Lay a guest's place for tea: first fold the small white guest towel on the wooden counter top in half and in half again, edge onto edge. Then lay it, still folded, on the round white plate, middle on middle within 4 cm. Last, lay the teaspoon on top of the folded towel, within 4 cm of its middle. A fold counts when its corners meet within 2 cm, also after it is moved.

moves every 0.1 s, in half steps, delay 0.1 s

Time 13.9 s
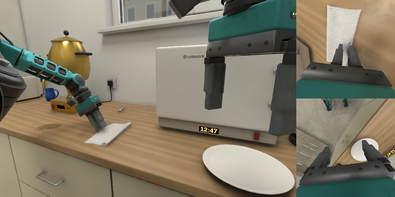C513 R527521304500600500467500594094e530477231 L446567407548587484418550527020e379485365

L498496500
L496490500500502500500
L496486501504514502500
L494486501509526505500
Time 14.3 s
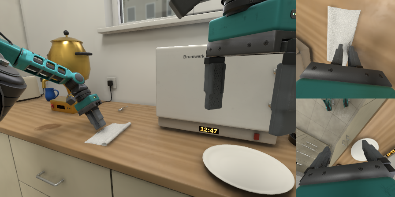C513 R527521304500600500467500594094e530477231 L445565407546587484419549531020e379485364

L492484499511532505500
L492480497511534505500
L495478495511534505500e506488501
L495478491511534507500
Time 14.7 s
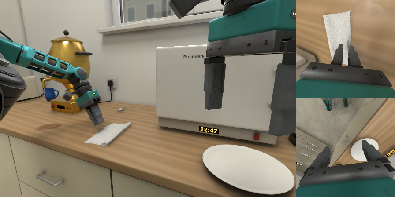C513 R527521304500600500467500594094e530476231 L444561407538590481428542555020e380483364

L496476487511534507500
L498476484511532505503
L500478482511532505500
L500478480511534505500
